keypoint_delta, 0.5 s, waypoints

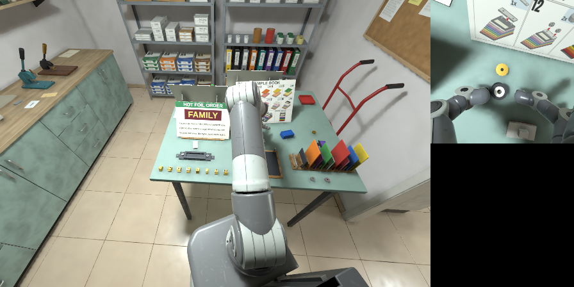R 237 820 820, 3 93 37, 97 -12 21, 38, tips 0 -32 158, 30 125 156, 0 29 160, -30 125 156. Base. Head -20 50. Camera 865, 0 77 64, 100 0 0

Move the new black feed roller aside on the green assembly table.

R500524499504500503496500501t500502500i500498502m500498499r500498502 B499500500 E500500
